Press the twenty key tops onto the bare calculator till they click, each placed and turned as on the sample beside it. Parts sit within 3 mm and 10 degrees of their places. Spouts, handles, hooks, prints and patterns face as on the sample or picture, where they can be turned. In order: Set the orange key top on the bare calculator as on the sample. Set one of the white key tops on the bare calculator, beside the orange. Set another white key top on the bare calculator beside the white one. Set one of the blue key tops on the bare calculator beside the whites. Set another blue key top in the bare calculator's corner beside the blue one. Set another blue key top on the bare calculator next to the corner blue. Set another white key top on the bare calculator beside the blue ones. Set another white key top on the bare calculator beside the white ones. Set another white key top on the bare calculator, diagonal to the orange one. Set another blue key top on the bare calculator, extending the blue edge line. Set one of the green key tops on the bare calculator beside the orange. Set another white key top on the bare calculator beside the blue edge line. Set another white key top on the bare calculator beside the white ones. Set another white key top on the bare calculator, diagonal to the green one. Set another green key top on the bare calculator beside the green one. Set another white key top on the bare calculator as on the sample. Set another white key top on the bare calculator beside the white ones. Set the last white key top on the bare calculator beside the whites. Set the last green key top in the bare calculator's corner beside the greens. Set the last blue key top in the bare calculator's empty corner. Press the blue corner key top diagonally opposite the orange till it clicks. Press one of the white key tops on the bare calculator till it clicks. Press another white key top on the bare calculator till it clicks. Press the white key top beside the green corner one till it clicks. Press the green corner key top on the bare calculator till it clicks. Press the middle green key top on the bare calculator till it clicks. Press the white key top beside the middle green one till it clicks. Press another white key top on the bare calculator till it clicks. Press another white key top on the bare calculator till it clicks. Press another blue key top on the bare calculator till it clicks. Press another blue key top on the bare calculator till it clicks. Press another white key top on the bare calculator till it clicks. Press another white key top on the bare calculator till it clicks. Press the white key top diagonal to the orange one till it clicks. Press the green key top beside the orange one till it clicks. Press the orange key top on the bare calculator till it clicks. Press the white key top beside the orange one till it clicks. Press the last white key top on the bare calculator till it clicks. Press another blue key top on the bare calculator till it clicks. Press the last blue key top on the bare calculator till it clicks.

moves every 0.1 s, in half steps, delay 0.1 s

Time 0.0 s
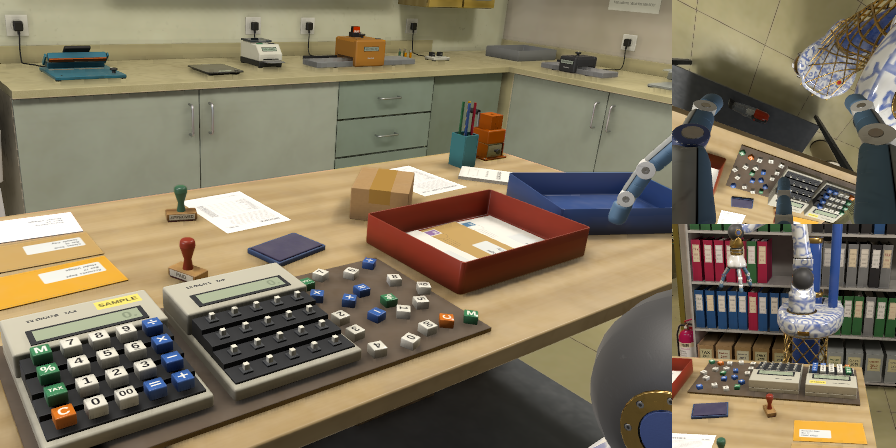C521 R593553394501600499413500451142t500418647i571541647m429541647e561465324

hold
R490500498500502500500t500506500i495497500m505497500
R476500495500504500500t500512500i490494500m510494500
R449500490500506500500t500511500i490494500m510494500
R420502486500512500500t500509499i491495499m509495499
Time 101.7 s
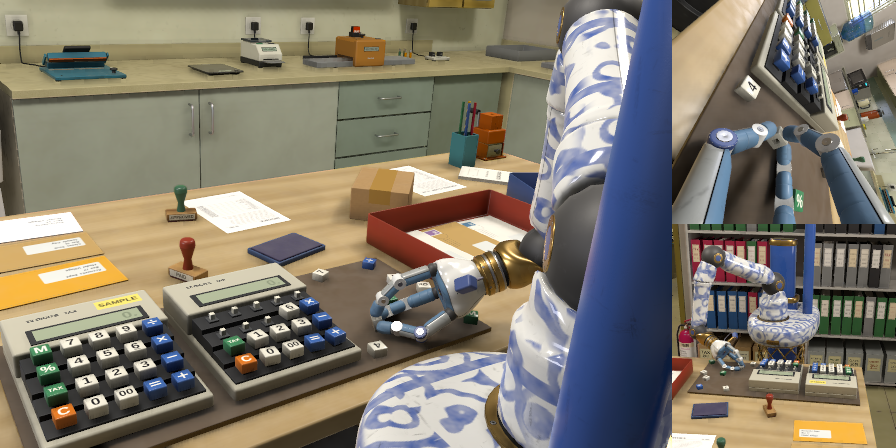C521 R524615456409539487469454583013t500482646i506503646m484509646e576512442

R499502499i497498498m509491494
R499504499t499508497i496497498m510490494
Rt499509496
Rt499508496m509490494
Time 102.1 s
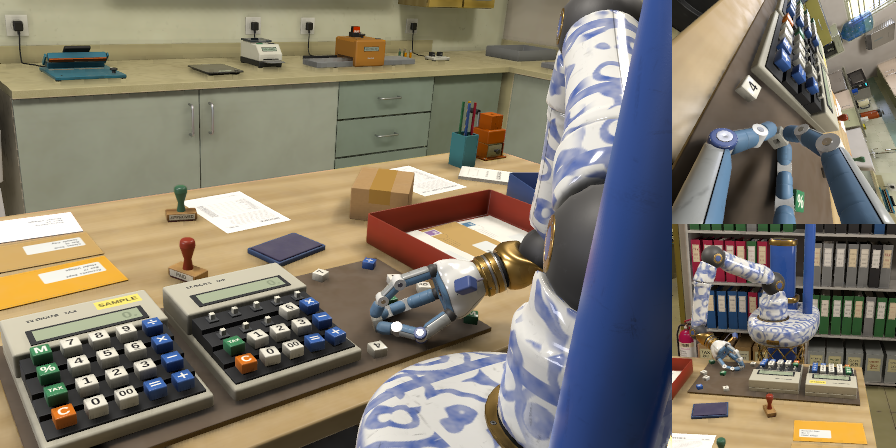C521 R524615456409539487469454583013t500482646i506504646m485510646e576512442

Rt499508497i495497497
hold
Rt500506498i497497498m507492496
R500502500t500502499i499499500m502497499
Rt500499500i501500500m499500500
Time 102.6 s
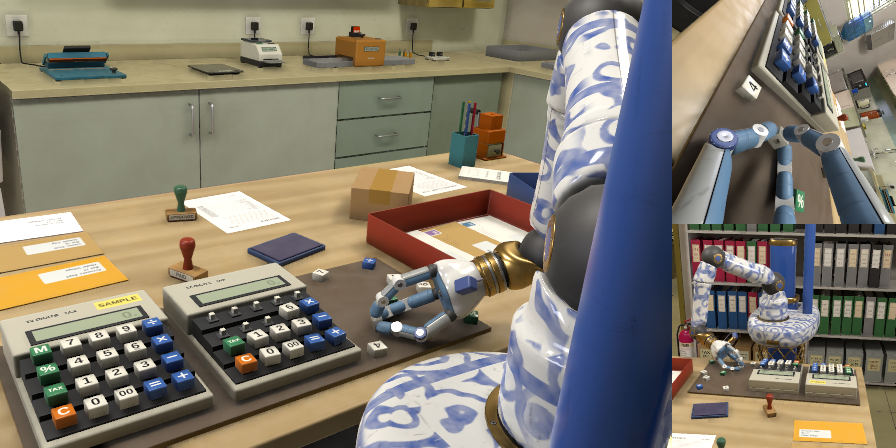C521 R524615456409539487469454583013t500482646i506504646m485510646e576512442

R501502501t500499500i501501500m499500500
Rt500498500i502501500m498500500
R501500499t500498500i502501500m498501500
R501500499t500494500i507504500m495503500
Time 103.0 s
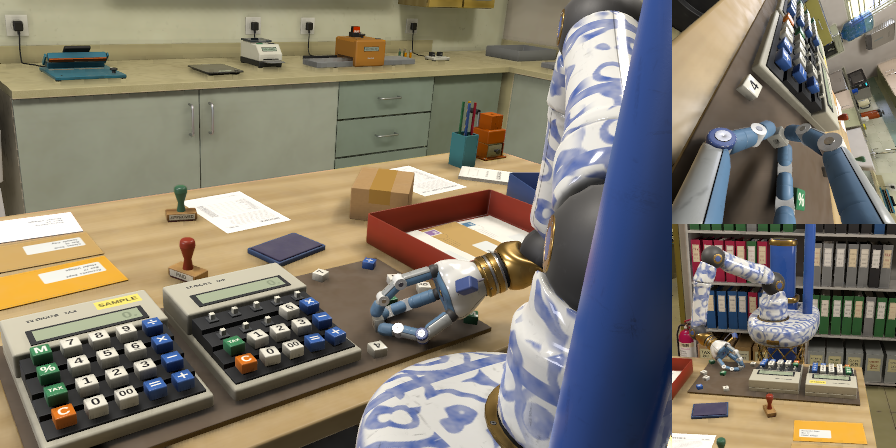C521 R524615456409539487469454583017t500480646i508505646m483511646e576513442

Rt500490500i514508500m492504500
Rt500493500i514508500m493503500
Rt500498500m493502500
R501500501t500499501m493502501
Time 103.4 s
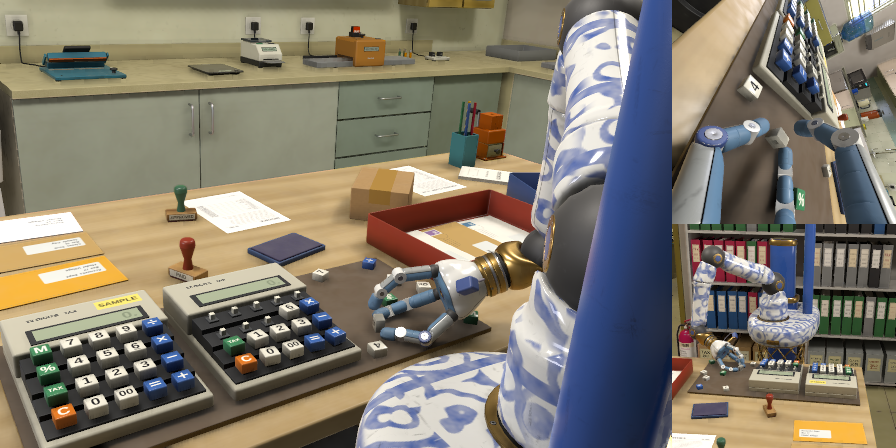C521 R524615456409539487469454583035t500472646i520512646m479514646e576512442

R501498501m493501501
Rm492501502
R500494500t500501500
R500488500t500501500
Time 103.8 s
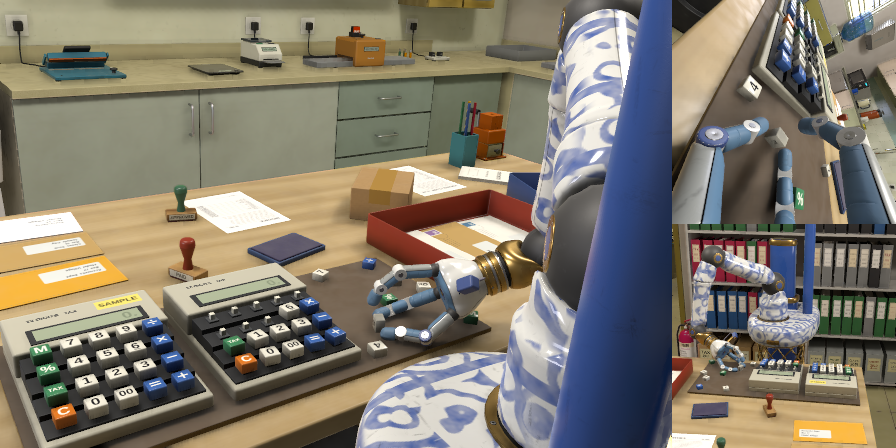C521 R524614456409539487468454583040t500472647i523514646m476515646e576512442

R500482500500498500500m496500501
R500478500m503499499
R499482501501500496500m505499499
R497490500503500489500
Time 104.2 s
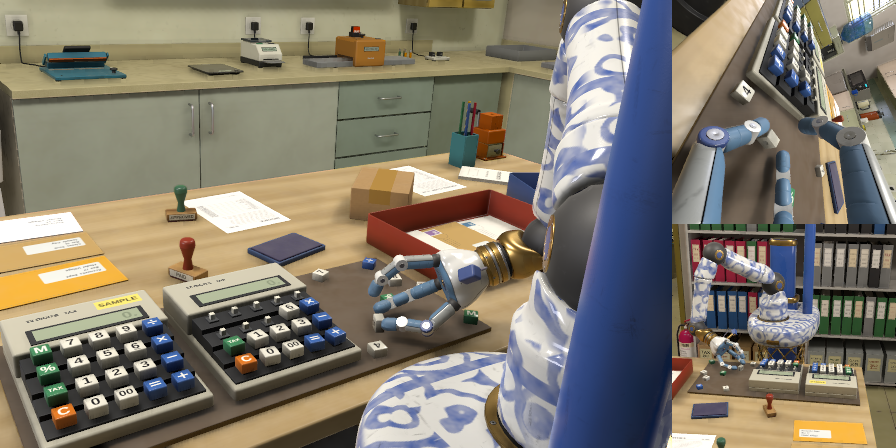C521 R524610456409539486468454583041t500473647i523514646m473515647e576509440

R497492500503500477500
R497490500503500469500t500503500i499499500m502499500
R496488499506500461500t500501500
R494486497508500453500t500505498i495497498m506497498
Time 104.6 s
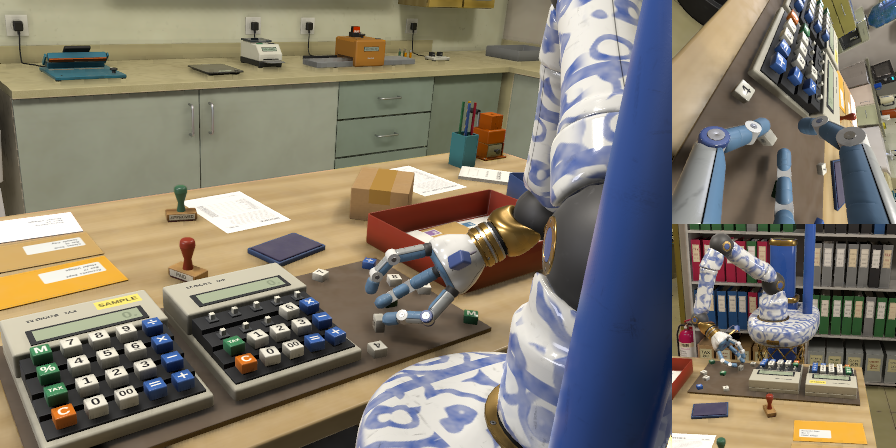C521 R524609456418556488459459582037t500474647i523513646m476514647e570500435

R494486497508500451500t500502500i498499500m503498500
R493486498507500449500t500503499i498499499m503498499
R493486498507500449500t500500501i501501501m500500501
R492488497508500451500t500501500i499499500m502499500
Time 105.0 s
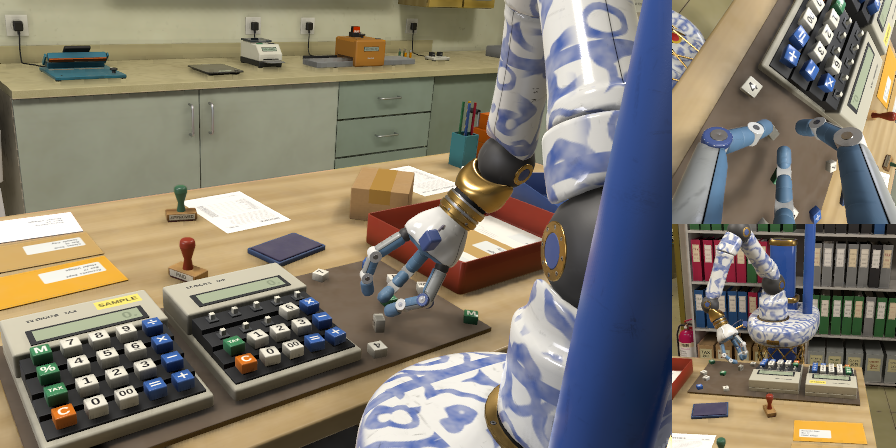C521 R524607456445583492446472580030t500477646i520512645m480512646e556485423

R492490497508500451500t500504499i495497499m506497498
R493494498507500449500t500500501i501500500m501500500e419484447
R492498500505500453500t500498501i501501501m498501501
R492502500505500459500
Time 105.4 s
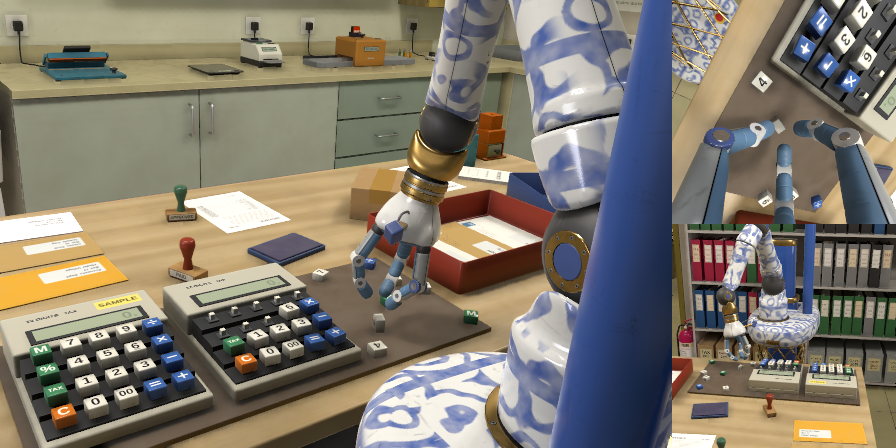C521 R523605456478598497439489579027t500478646i519511645m483510645e540479410

R496506499505500468500t500499500
R497508500503498477500
R499506499502498487500
R500504500501500496500
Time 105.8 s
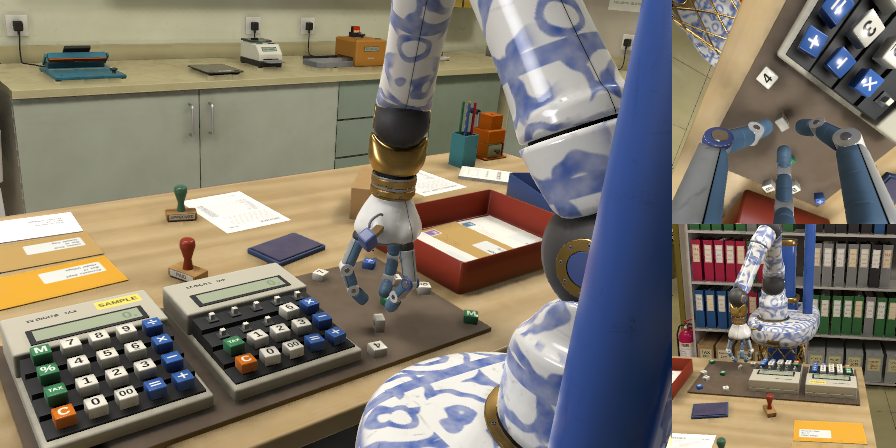C521 R523606456499600500438500578031t500477647i520512646m480512647e528480405

R501502499
hold
hold
hold
R503498500501500496500
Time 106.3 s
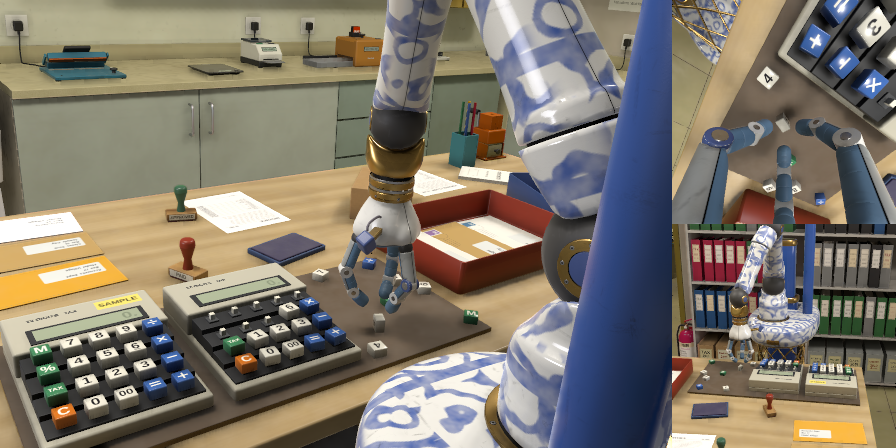C521 R523607456500600500438500578031t500477647i520512646m480512647e527480405

R506498503500500492500
R508506503500498489500
R508516503503498489500
R506516503502498493500
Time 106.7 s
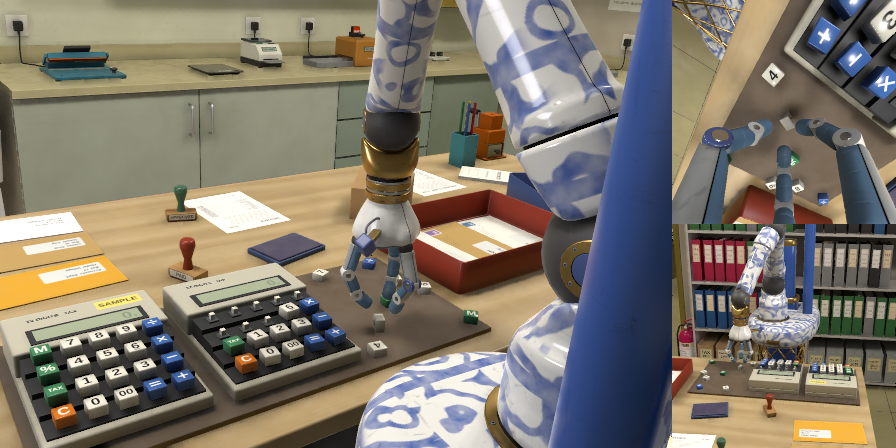C521 R524608456506600501437503578031t500477647i520512646m480512647e524481404

R500514500500500497500
R500508500
hold
hold
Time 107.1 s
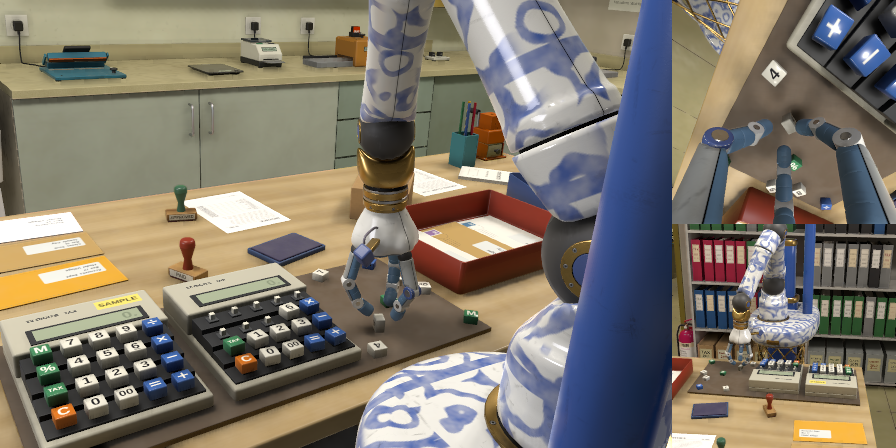C521 R525610456508600501437504578031t500477647i520512646m480512647e521483406

hold
R500504500
R497508500
R499510501
R500508500
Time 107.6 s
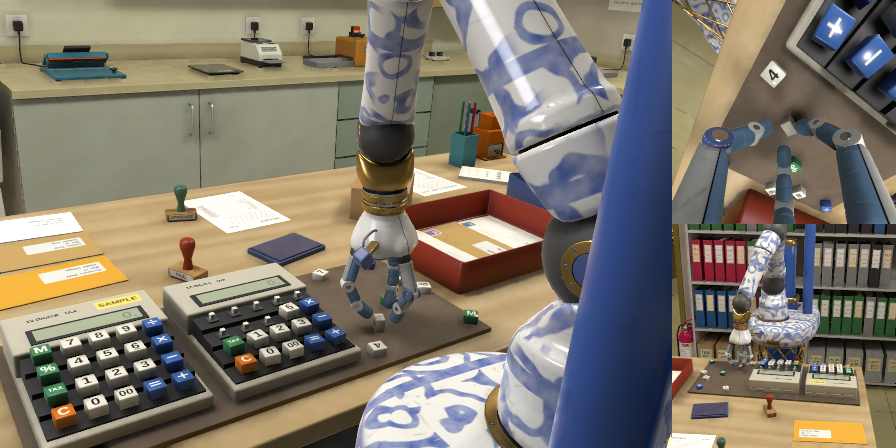C521 R524611456508600501437504578031t500477647i520512646m480512647e521484406

R500506500
R501506499
R503504500
R507500502
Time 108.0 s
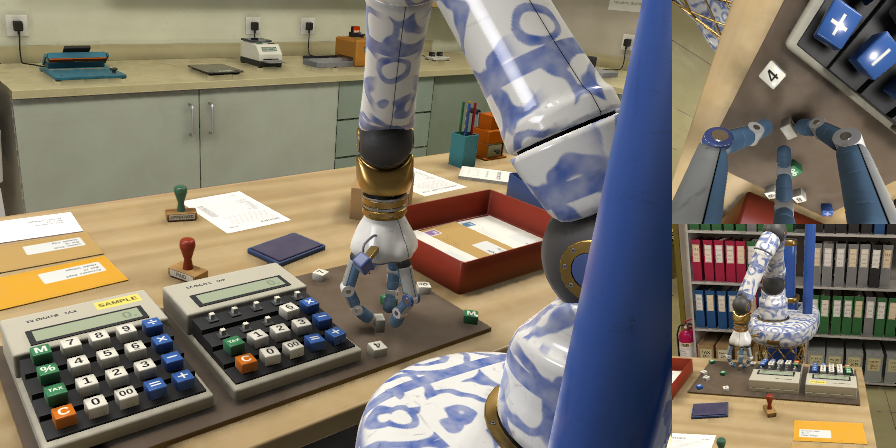C521 R525613456508600501437504578031t500477647i520512646m480512647e521485407

R511496503
R514494503
R516494502
R516498502
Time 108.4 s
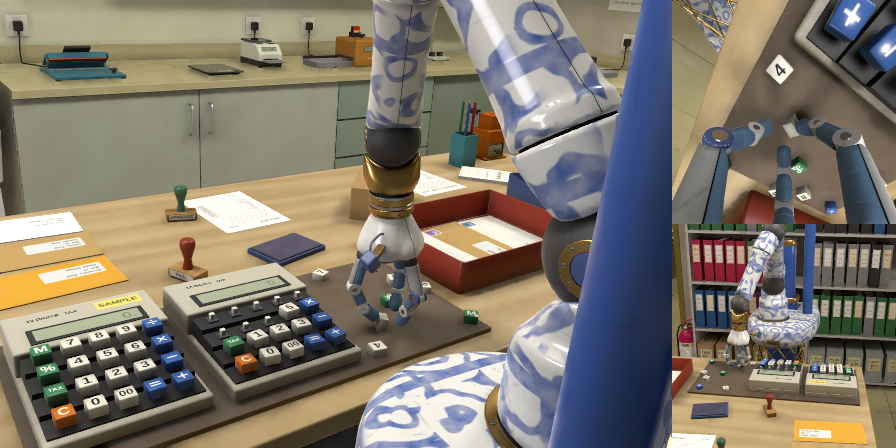C521 R527612457508600501437504578031t500477647i520512646m480512647e522484408

R513500502
R510500502
hold
hold
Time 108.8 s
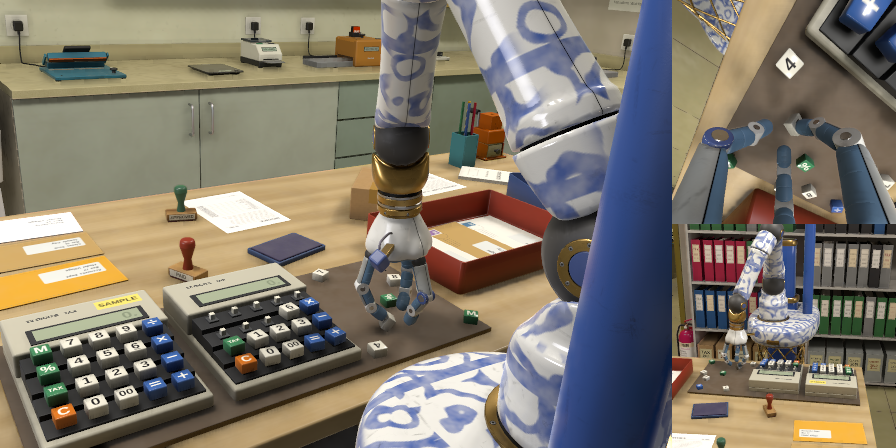C521 R530612457508600501437504578031t500477647i520512646m480512647e524484408

R500500500
hold
hold
R500496500
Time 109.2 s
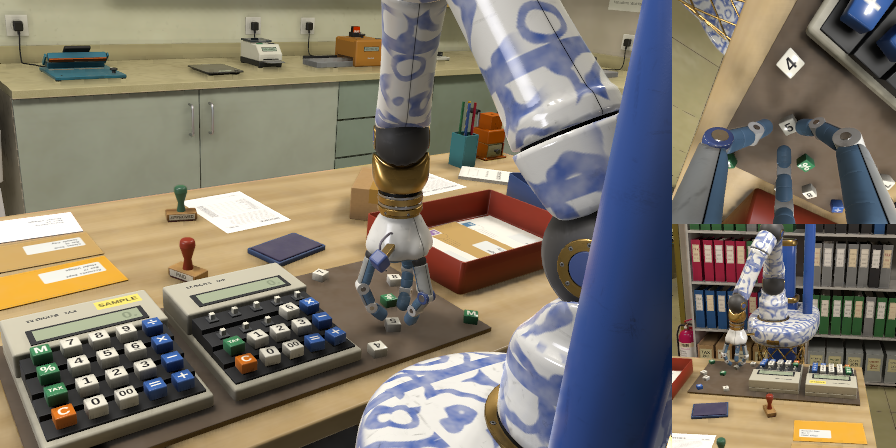C521 R530612457508600501437504578031t500477647i520512646m480512647e524484408

R500492500
R500488500
R500488500500498500500
R500490500500492500500
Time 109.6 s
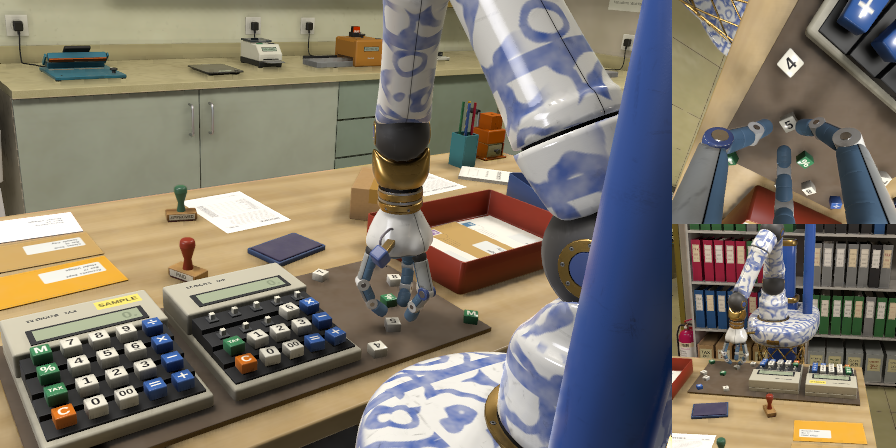C521 R530610457508600501437504578031t500477647i520512646m480512647e524483407

R500494500499484501500t500499500
R499496501496470504500
R497496500496456507500
R497500500497446508500
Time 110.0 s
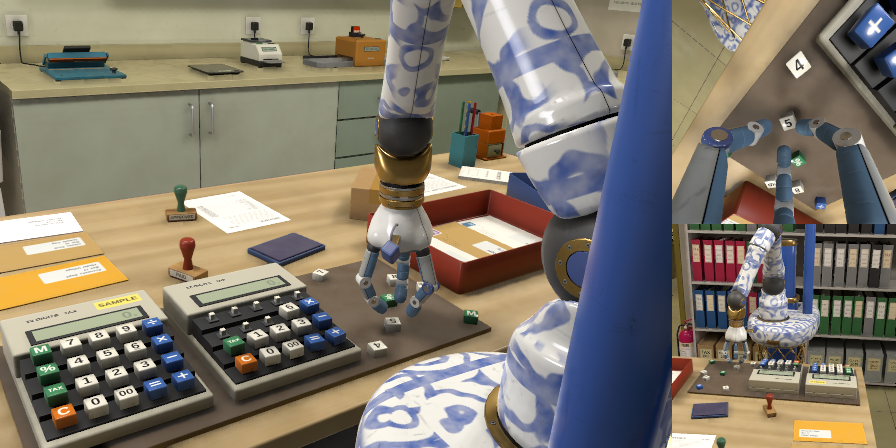C521 R529609457506600501424504565031t500476647i520512646m480512647e527482407

R497504500498444507500
R497506500497456506500
R497506500499470504500
R499506501500484503500
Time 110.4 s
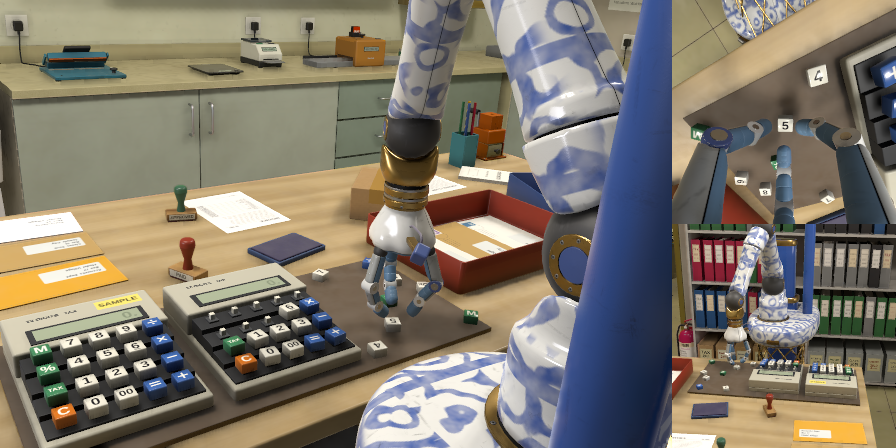C521 R528610457501600500406501533031t500476647i520512646m480512647e533481410

R500504500
hold
R500500500500500500500
R500500500
hold
R500500500500498500500
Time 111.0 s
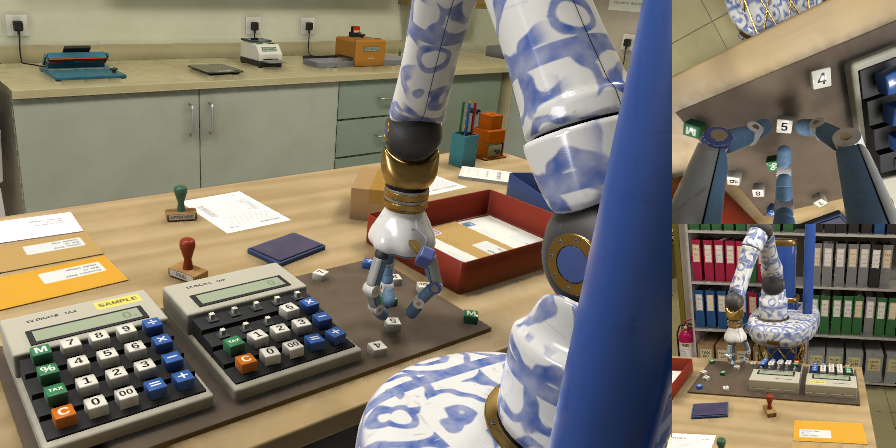C521 R528611457500600500404500529031t500476647i520512646m480512647e534481411

R500498500500488500500
R500494500500476500500
R499492499500456500500e507496496
R499494499500440500500
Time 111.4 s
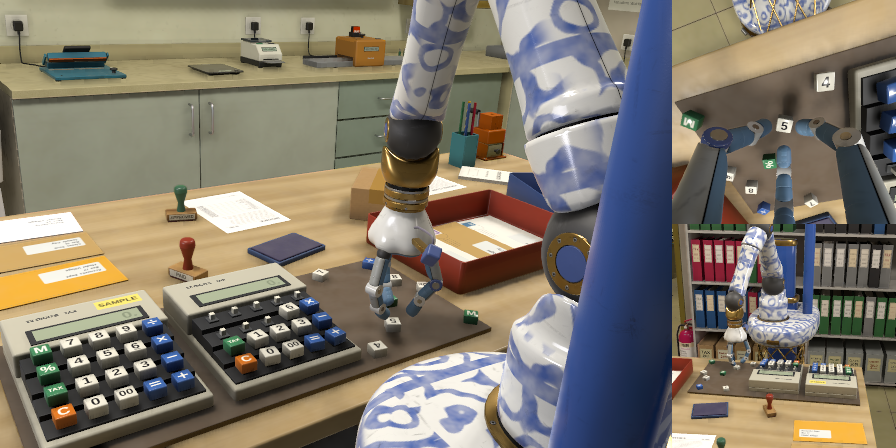C521 R528610457500600500401500515031t500476647i520512646m480512647e535481411

R499500499500444500500
R501504499500458500500
R501506499500478500500
R500504500500492500500
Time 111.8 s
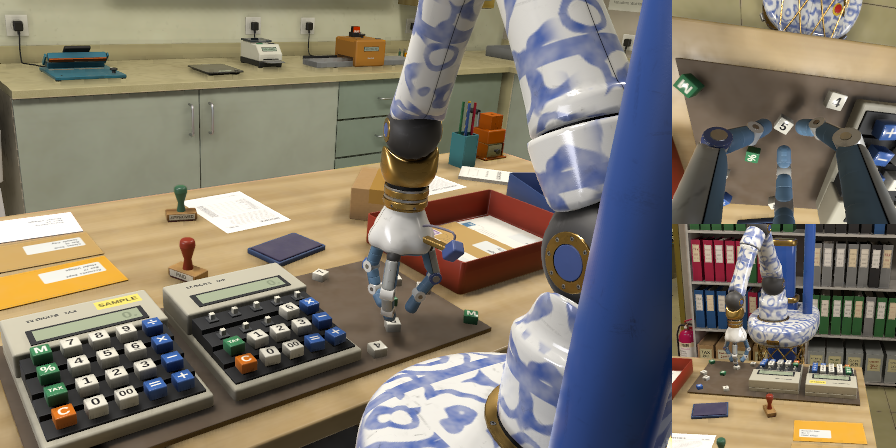C521 R528610457500600500402500478031t500476647i520512646m480512647e538480412

R500502500
hold
hold
R500510500
R500520500
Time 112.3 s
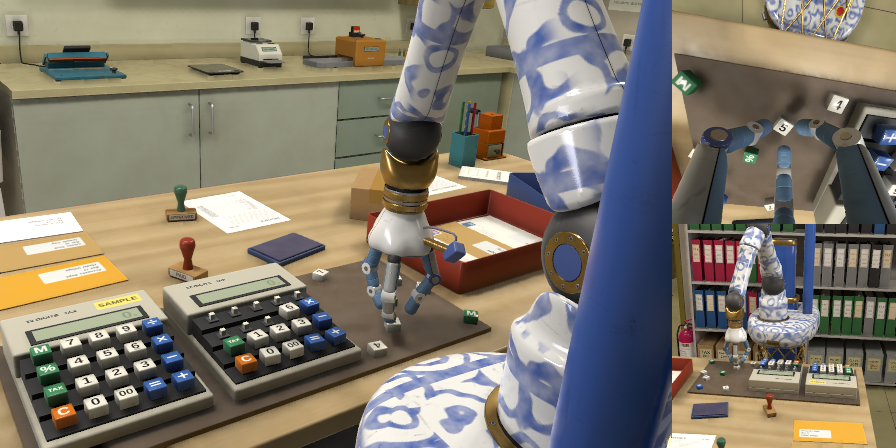C521 R528611457500600500403500477031t500476647i520512646m480512647e538481412

R500520500
R500516500t500503500i498499500m502499500
R500512500t500505500i496498500m504498500
R500508500t500505500i496498500m504497500
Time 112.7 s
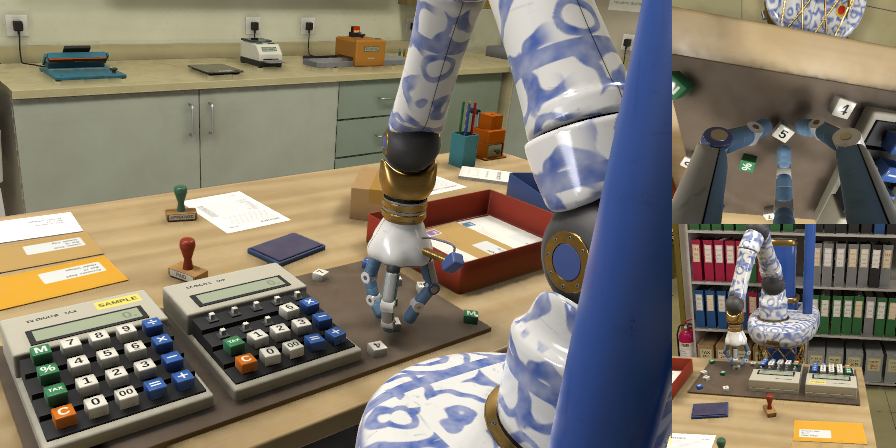C521 R528615457500600500403500477031t500476647i520512646m480512647e537483415

R500504500t500505500i496497500m504497500
Rt500501500i499499500m501499500
Rt500503498i495497497m505497497
Rt500507496i491495495m509495495
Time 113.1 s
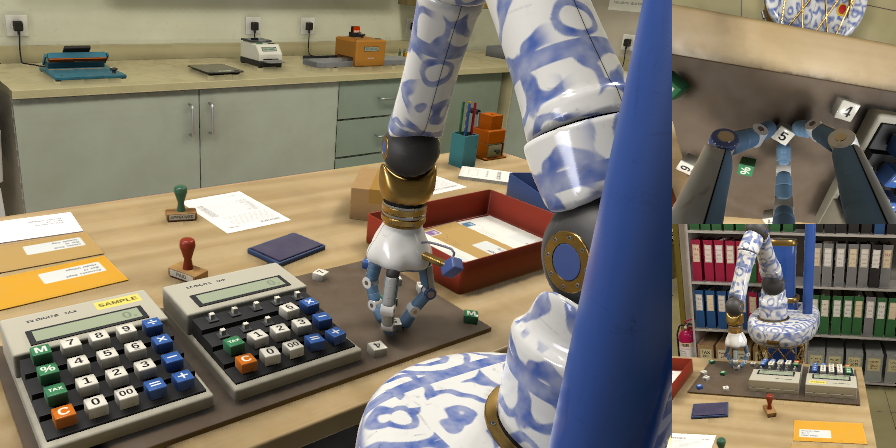C521 R528616457500600500403500477023t500481647i517510647m483509647e537484416

R499498499500502500500t500508496i490494494m511494494
R494482497500510500500i490495496
R487462496500522500500m510495495
R478446491500542500500i490496496
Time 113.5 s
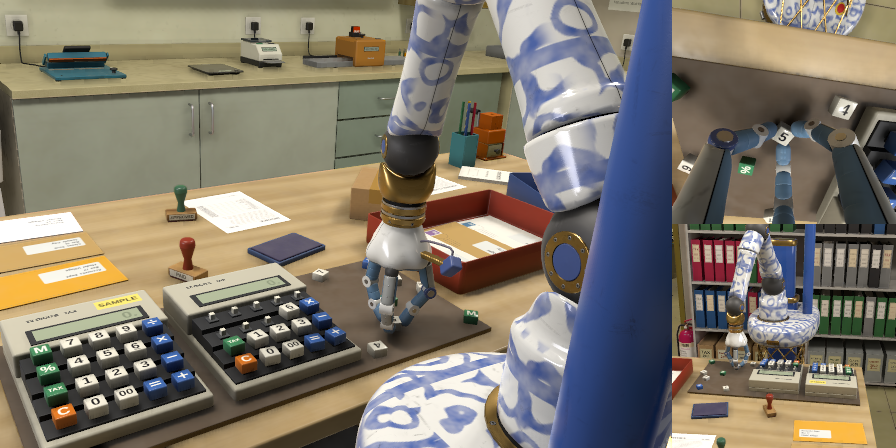C521 R528615457500600500402500480020t500482646i516508646m484508646e536483415

R468438487500560500500
R455448482500578500500
R448466481499592501500
R445484481497598500500
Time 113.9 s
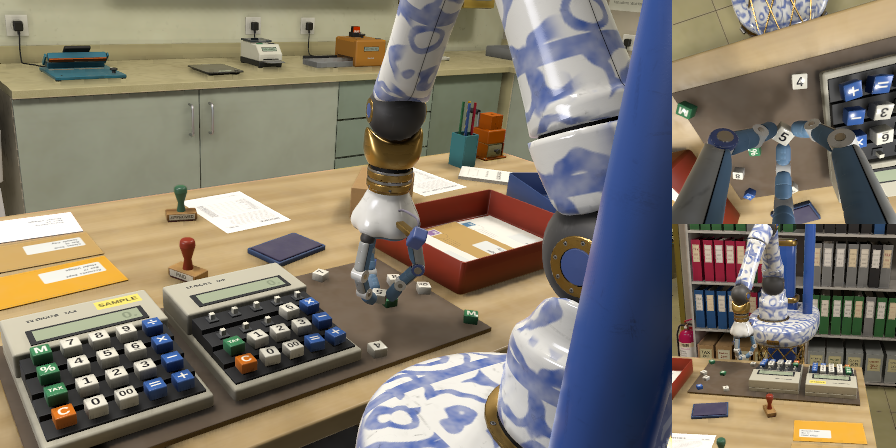C521 R520603454500600500403500524020t500483645i516509646m484508646e533477403

R445496478497600500500e451508469
R445500478500600500500
R445500478500600500500
R447500479499600501500m510496496
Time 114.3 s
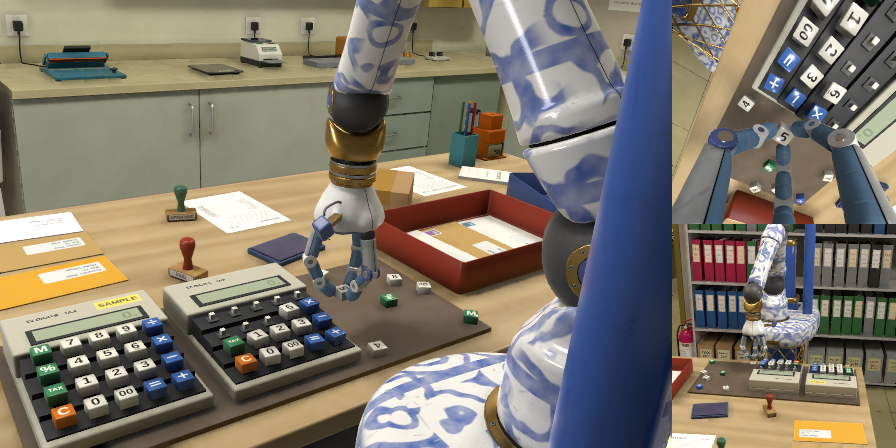C521 R508601449500600500446500584020t500483645i516509646m484508646e523478396

R445500478499600501500
R444500479500600500500
R447500479500600500500e451520461
R451500481499592501500
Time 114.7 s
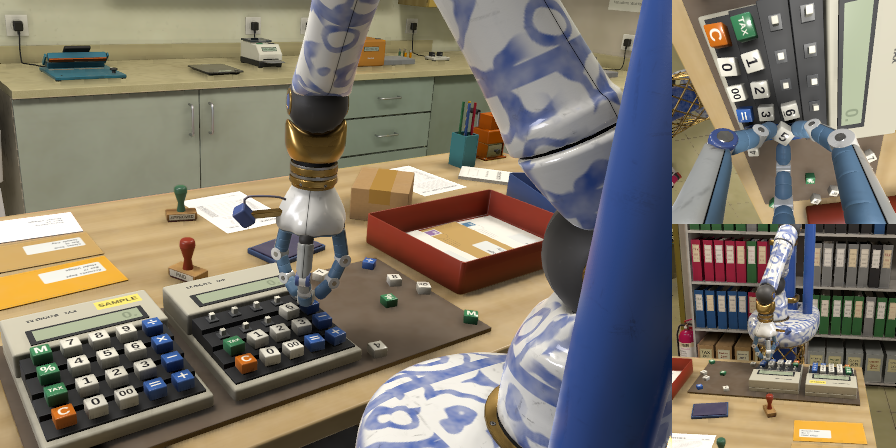C521 R496601445500600500519500598020t500483645i516509646m484508646e514481389

R455500482499580501500t500506498i489496495m511496495
R468500487500560500500
R479500493500540500500
R490506496500520500500
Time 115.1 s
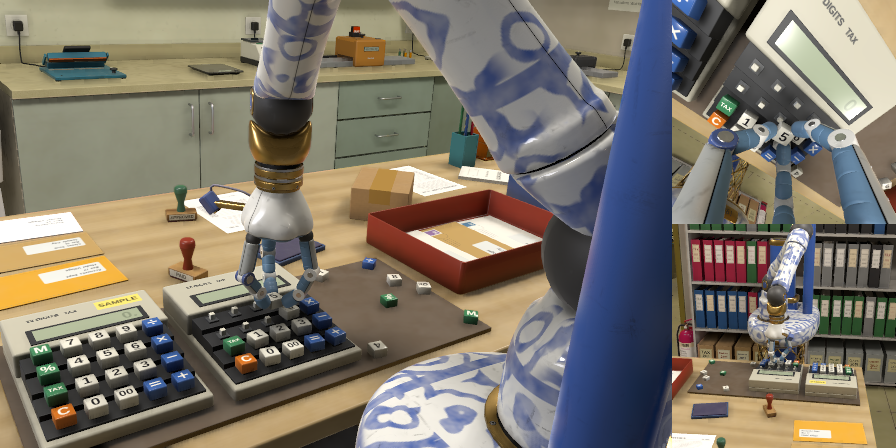C521 R486601441500600500572500570020t500483646i516509646m484509646e506485382

R497510497
R500506500
R501502501500500500500
hold
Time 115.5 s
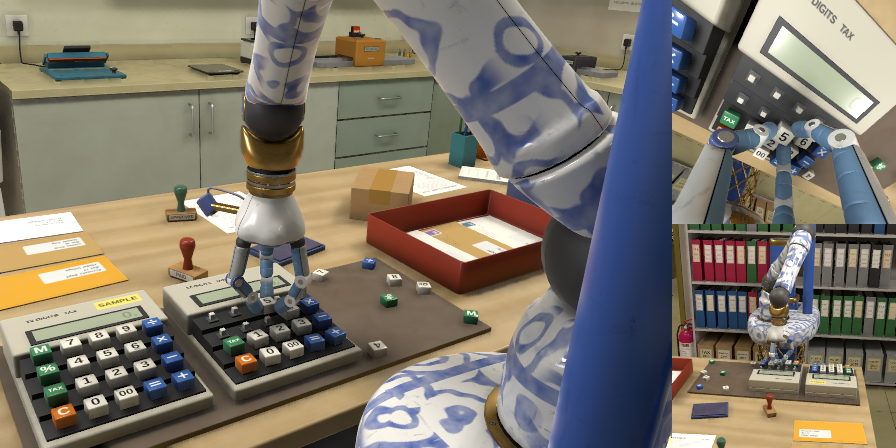C521 R485602441500600500578500563020t500483646i516509646m484509646e504486382

hold
R501506499500502500500
R503512500
R501514501500502500500
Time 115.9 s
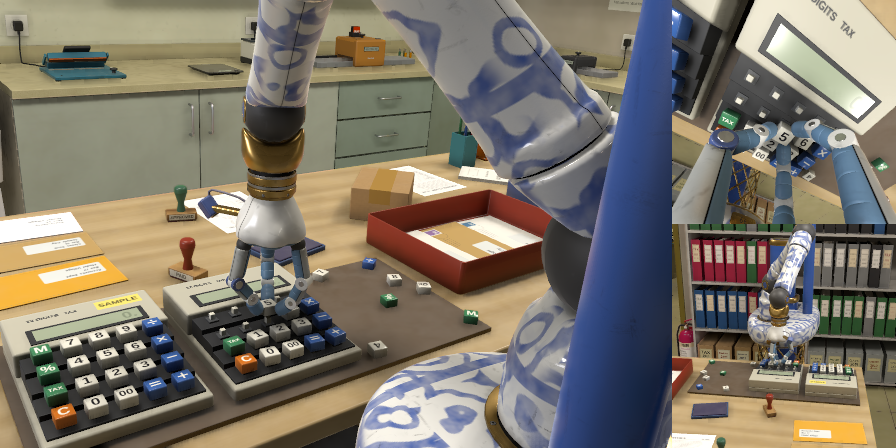C521 R485603441500600500578500562020t500483646i516509646m484509646e504487382

R501512501t500504498i491497496m509497496
R500510500t500501500i497499499m503499499
R500508500t500499500i501500500m499500500
hold
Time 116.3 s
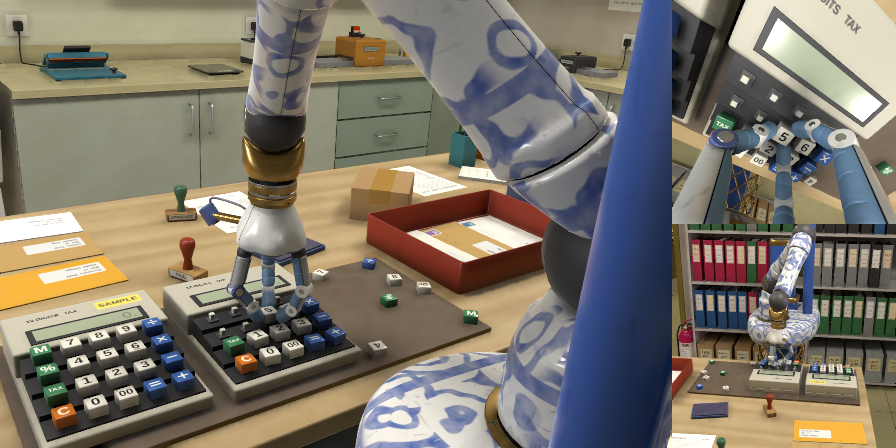C521 R485606441500600500579500562021t500482646i516510646m483509646e502488383

hold
Ri499500500
Rm501500500
Rt500498500i502502500m498501500
R500500500t500497500i503503500m497502500
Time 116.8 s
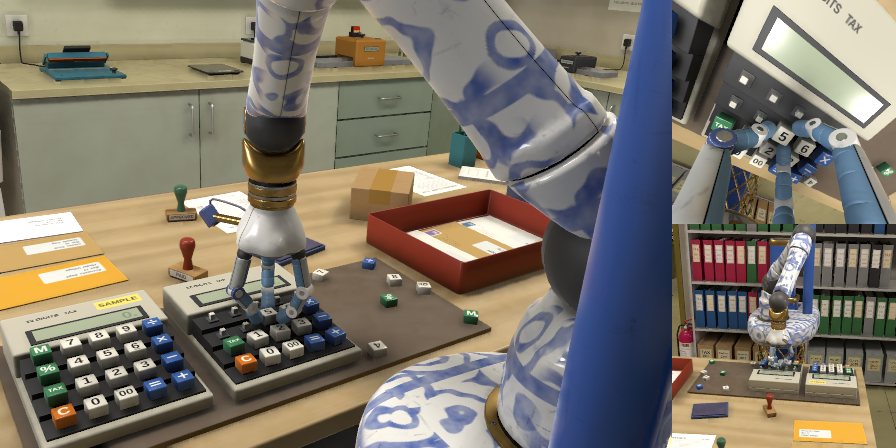C521 R485606441500600500579500562023t500481646i517509646m483509646e502488383

R500498500t500497500m496502500
hold
R501498499i500500499m497502501
R501498499i500499500
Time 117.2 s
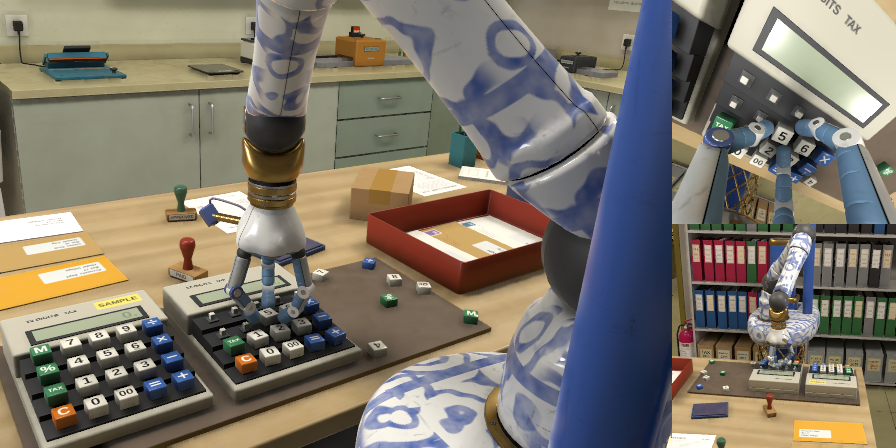C521 R485606441500600500579500562029t500478646i520512646m481511646e502488383

R501494501
R503484500500502500500
R510476499500508500500
R531476501500526500500t500499500m501500500
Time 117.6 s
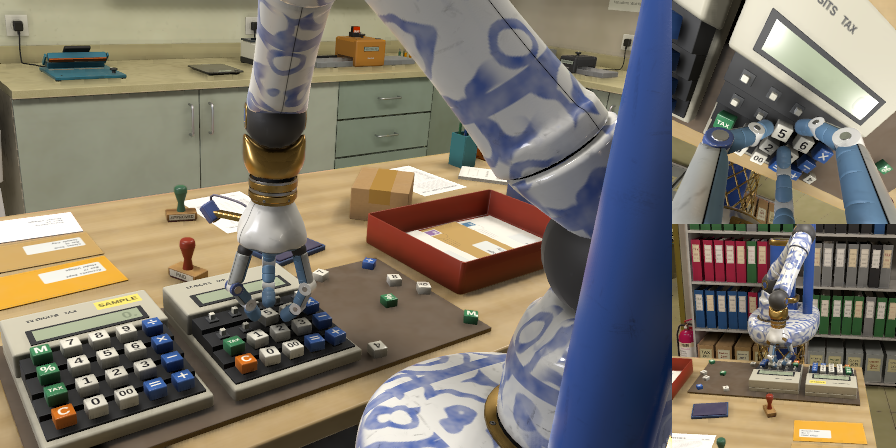C521 R485604441500600500579500561030t500478646i520511646m479512647e503487383

R554484501500546500500i500501500
R581492500500570500500e514488489
R602498499500586500500t500499500e513490493
R606502498499590499500i501500500
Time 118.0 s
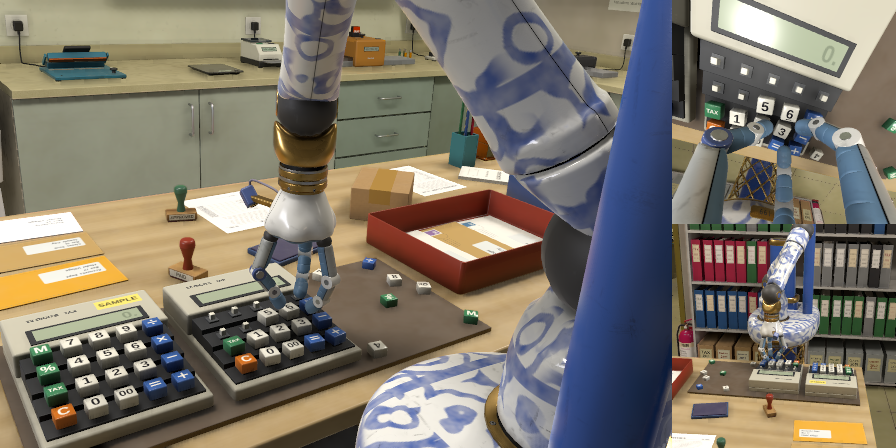C521 R497600441500600500595500531031t500477646i520512646m480512646e507484380

R602506499499586499500
R578526500499568499500
R554544501500546497500m499500500
R528546501500524497500
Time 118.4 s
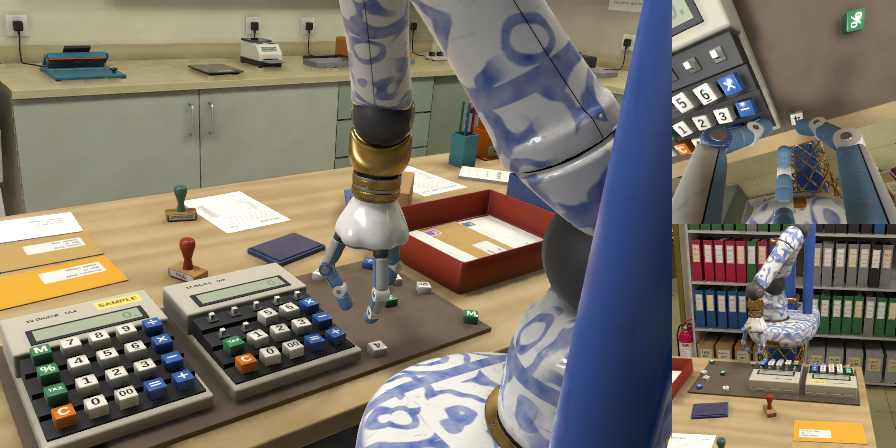C521 R518603440499600500595501470031t500476646i521512646m480512646e509483383

R510538499500508500500
R503522500
hold
hold
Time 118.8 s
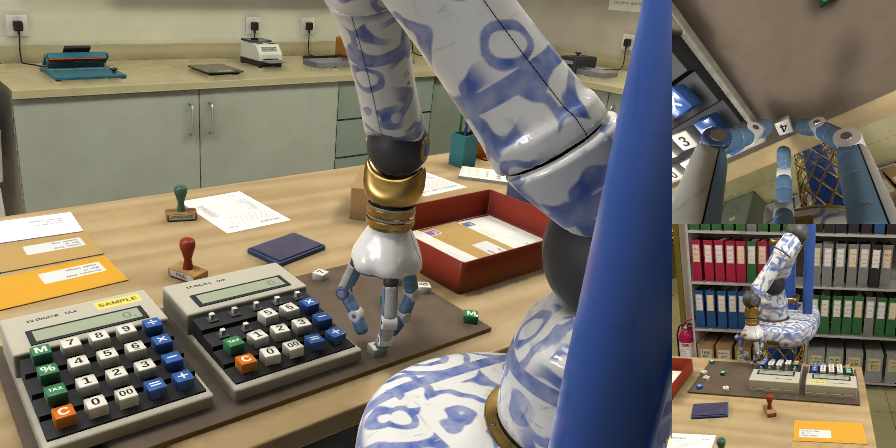C521 R522611440500600500591500459032t500476646i521512646m479512647e506487389

hold
R500508500
R503518500500502500500
R503520500
